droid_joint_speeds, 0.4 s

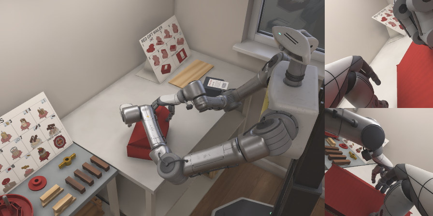R joints 30 19 -44 124 -1 -91 52, 588 -37 156, 24 12 -96, 96 13 26, 53, tips 13 15 134, 25 84 135, 7 85 135, -12 85 131. L joints 53 24 -50 81 57 -46 -5, 755 -30 92, 17 -19 -97, -51 82 -25, 24, tips 14 -23 134, 16 -78 136, 7 -47 80, -11 -44 71. Torso joints 764. Base. Camera 188 1139 1257, 24 -73 -64, -95 -32 1

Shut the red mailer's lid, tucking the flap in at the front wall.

[-0.01, 0.00, 0.00, 0.00, -0.01, 0.03, 0.00, 0.52, 0.003, 0.006, -0.003, 0.000, 0.000, 0.000, 0.000, 0.000, 0.000, 0.000, 0.000, 0.000, -0.02, -0.08, -0.03, -0.06, -0.09, 0.04, 0.03, 0.77, 0.000, 0.000, 0.000, 0.000, 0.000, 0.000, 0.000, 0.000, 0.000, 0.000, 0.000, 0.000, -0.004, 0.000, 0.000, 0.000]
